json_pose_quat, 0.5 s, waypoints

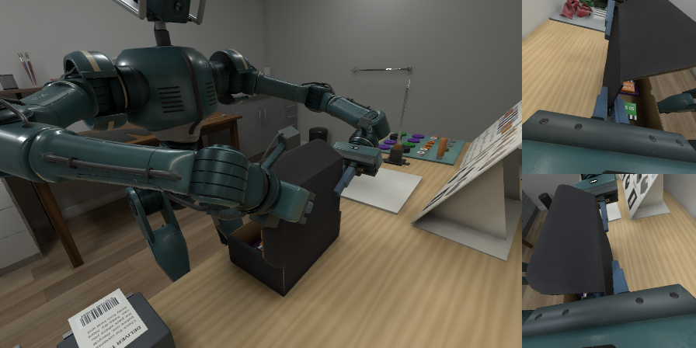R 552 -73 985, -2 82 -58, 100 2 -1, 13. L 544 70 954, -3 -86 -51, -100 4 -1, 7. Base. Camera 773 -396 1224, -64 65 -41, 73 68 -5
{"right": {"position": [0.552, -0.073, 0.985], "rotation": [0.331, -0.623, -0.632, -0.321], "gripper": 0.013}, "left": {"position": [0.544, 0.070, 0.954], "rotation": [0.356, 0.600, -0.627, 0.346], "gripper": 0.007}, "base": [0.000, 0.000, 0.000]}

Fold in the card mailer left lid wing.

{"right": {"position": [0.551, -0.078, 0.988], "rotation": [0.326, -0.623, -0.638, -0.314], "gripper": 0.045}, "left": {"position": [0.544, 0.068, 0.954], "rotation": [0.354, 0.601, -0.628, 0.345], "gripper": 0.000}, "base": [-0.001, 0.000, 0.000]}
